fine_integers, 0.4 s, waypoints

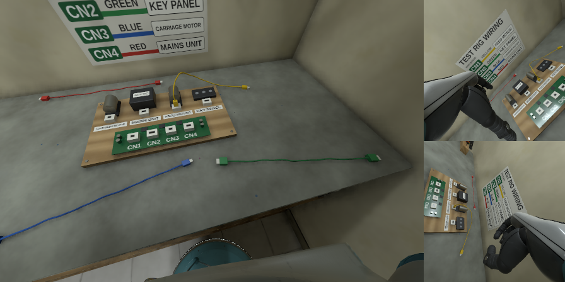R 596 -210 1122, 16 -14 -98, 64 77 0, 8, tips 18 30 107, 18 64 108, 7 43 74. L 476 216 1105, 0 0 -100, -100 0 0, 72, tips 15 12 123, 15 -106 124, 6 -44 74. Base. Camera 238 -11 1141, 56 -8 -83, -15 -99 0
59558,-20973,112216,10081,27653,-1090,821,1776,3022,10655,1786,6376,10766,659,4311,7396,47575,21618,110495,22211,-22197,-1,7195,1515,1234,12298,1546,-10556,12377,615,-4367,7434,0,0,0

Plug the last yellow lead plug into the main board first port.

59549,-20972,112215,10073,27661,-1077,833,1773,3030,10661,1787,6359,10767,658,4317,7413,47559,21613,110499,22222,-22195,-10,7156,1512,1197,12310,1553,-10568,12407,640,-4374,7497,1,-9,-1543
